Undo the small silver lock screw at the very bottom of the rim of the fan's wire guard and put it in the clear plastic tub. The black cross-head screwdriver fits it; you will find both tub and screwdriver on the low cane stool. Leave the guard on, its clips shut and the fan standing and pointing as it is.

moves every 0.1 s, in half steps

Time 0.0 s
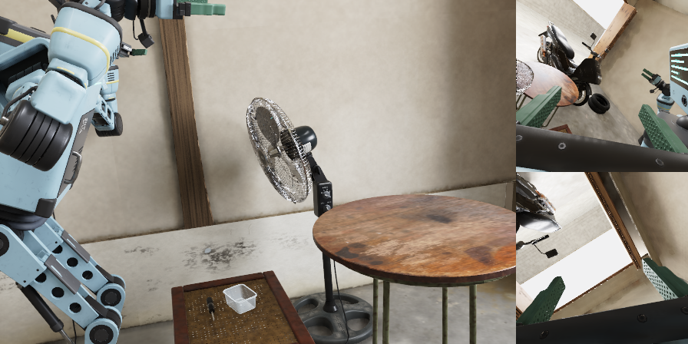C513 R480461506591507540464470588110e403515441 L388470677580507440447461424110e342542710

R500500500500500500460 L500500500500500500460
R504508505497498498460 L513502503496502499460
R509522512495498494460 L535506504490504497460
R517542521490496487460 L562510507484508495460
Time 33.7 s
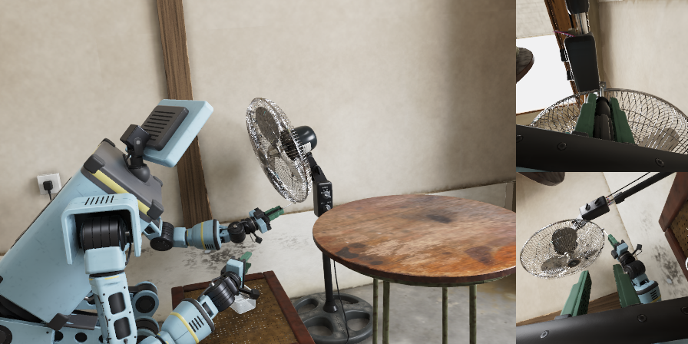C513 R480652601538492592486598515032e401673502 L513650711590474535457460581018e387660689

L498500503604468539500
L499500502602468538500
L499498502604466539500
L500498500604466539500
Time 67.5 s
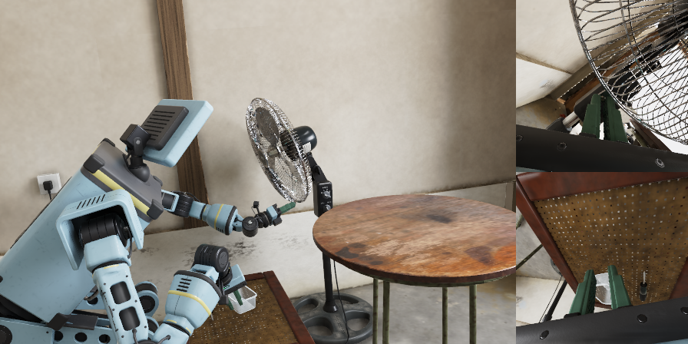C513 R470665552520589541408531476018e422653472 L527647715590474536510433426007e406632706

L497498498482506491500
L497500498497502498500
hold
hold
hold
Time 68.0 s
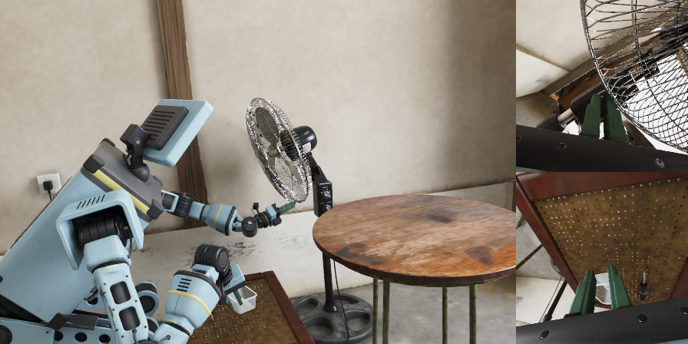C513 R470665552520589541408531476018e422653472 L527647714590474536508430429007e406633706

L496500499
L488504496
L469514488
L451524478e465504519
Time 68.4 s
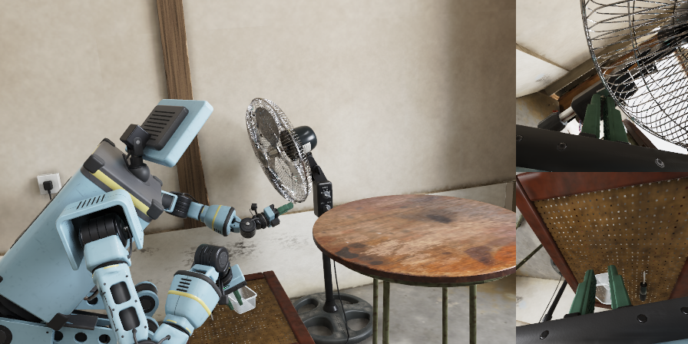C513 R470665552520589541408531476018e423653472 L523648713590474535508430429007e403633707

L440532459501502506500
L441536439504506511500
L462528421508512519500
L488520410511516526500
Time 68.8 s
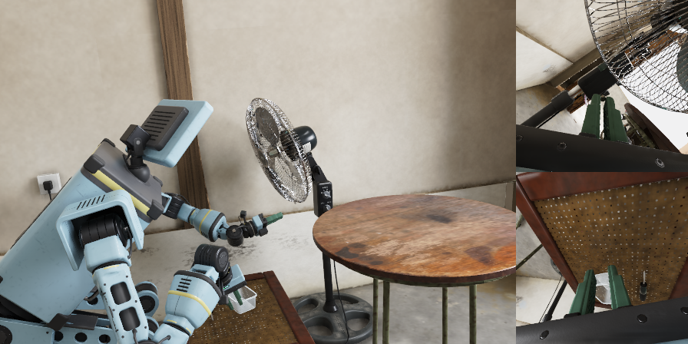C513 R470665552520589541408531476018e423653472 L512654701593480531510433426007e395634711

L503514407510518530500e505486506
L505512405510518530500e515482504
L502512406511518531500e519482502
L498516408511518531500e520484500
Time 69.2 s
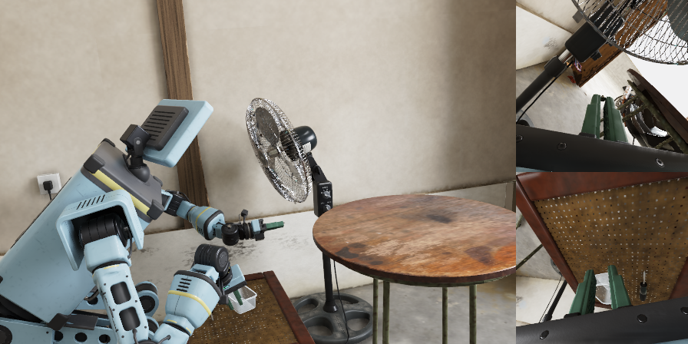C513 R470665552520589541408531476018e423653472 L512657681599500517514442420007e397631712

L494518410510518530500e522486497
L491518410510518530500e526484495
L485518411510518530500e529482495
L481520413510518530500e533480493
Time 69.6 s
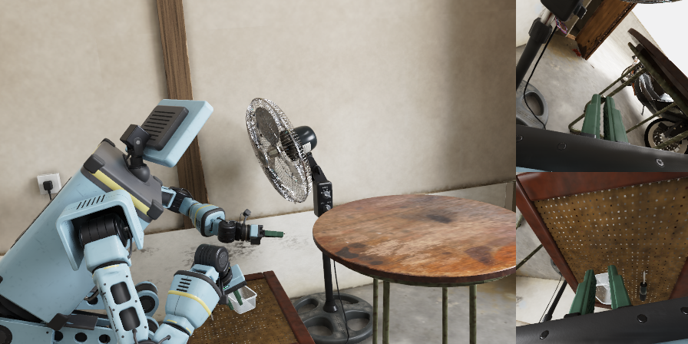C513 R470665552520589541408531476018e423653472 L510660661598521504514451414007e402628711

L477520415511518531500
L473520417511518531500
L469520416510518530500
L466520419510516530500
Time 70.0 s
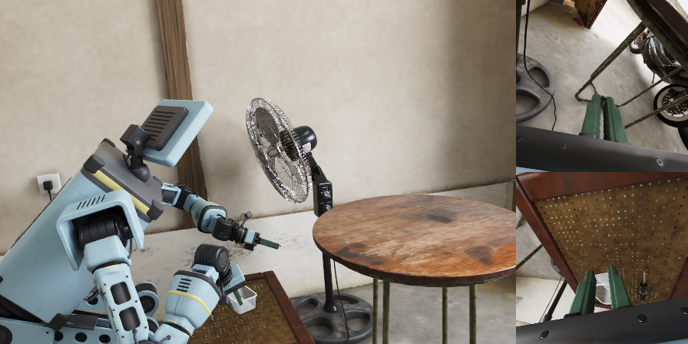C513 R470665552520589541408531476018e423653472 L504664642591542494511461408007e410624708

L464518422510516530500
L460518424510518530500e545476474
L456518426511518531500
L453516426511518531500
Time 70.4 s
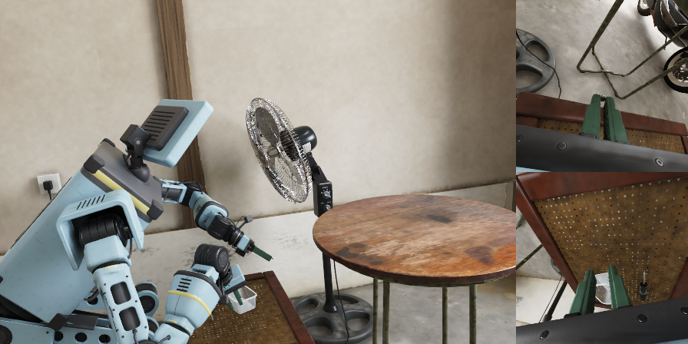C513 R470665552520589540408531476018e423653472 L495668626578561487507471405007e419620702

L451514429510518530500
L447514431510518530500
L446510433510516530500
L444508435511516531500
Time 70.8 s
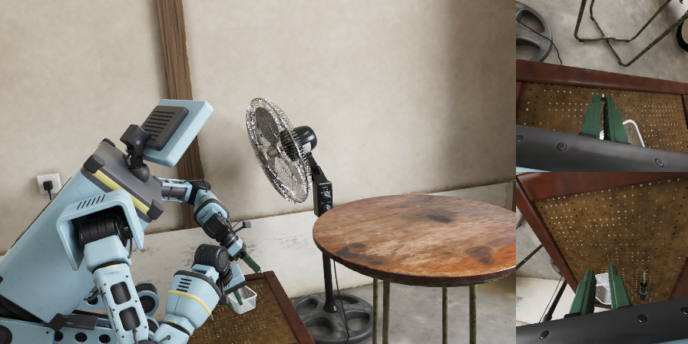C513 R470665552520589540408531476018e423653472 L484671611561578483499479402007e428617694

L442506438511518531500
L441506442510518530500
L451504452507514523500
L466504466505510516500e522488469
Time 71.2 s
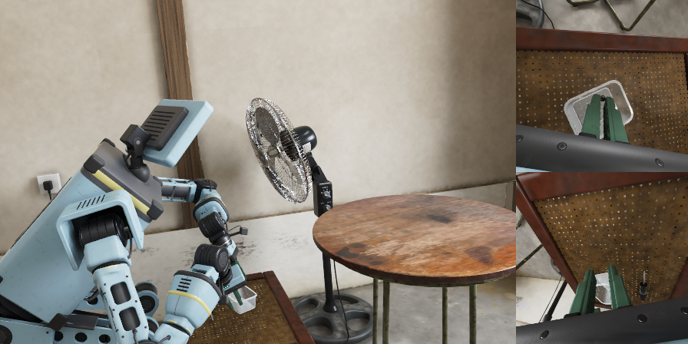C513 R470665552520589540408531476018e423653472 L471672599541590483491485402007e436614685

L483502482503504510500e513490483
L495500494
hold
hold
